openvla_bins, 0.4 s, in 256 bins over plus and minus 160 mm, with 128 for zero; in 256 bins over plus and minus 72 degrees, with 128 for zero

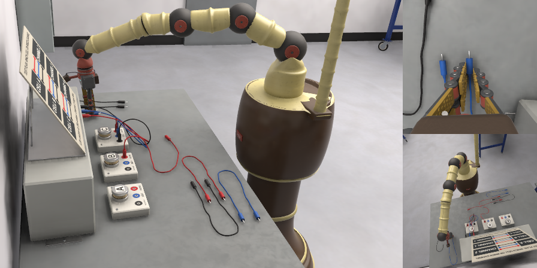R -475 -99 1960, -1 86 51, 39 47 -79, 11. Base. Camera 1736, 8 -88 -48

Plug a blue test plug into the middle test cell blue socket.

163 95 103 128 127 127 1 128 128 128
